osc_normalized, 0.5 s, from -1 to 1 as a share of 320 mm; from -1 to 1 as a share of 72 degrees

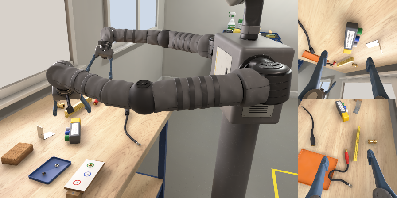R 640 -476 163, 21 55 -81, 98 -10 19, 124. L 699 -68 135, 5 -57 -82, 99 14 -3, 124. Camera 429 963 619, -5 -92 -39, -100 4 2

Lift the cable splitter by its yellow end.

[0.000, 0.000, 0.000, 0.000, 0.000, 0.000, -1.00, 0.014, 0.012, -0.002, 0.020, -0.009, 0.012, -1.00]
